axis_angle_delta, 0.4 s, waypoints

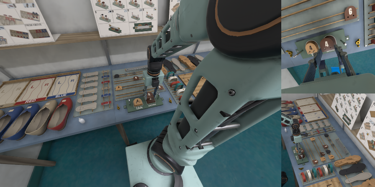R 346 -38 82, 1 1 -100, 1 -100 -1, 51. Base. Camera -6 116 552, 62 -16 -77, -25 -97 0

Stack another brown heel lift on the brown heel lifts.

position: -0.7 -1.1 -0.6; rotation: -0.73 0.68 -0.06 0.5; gripper: 4.0
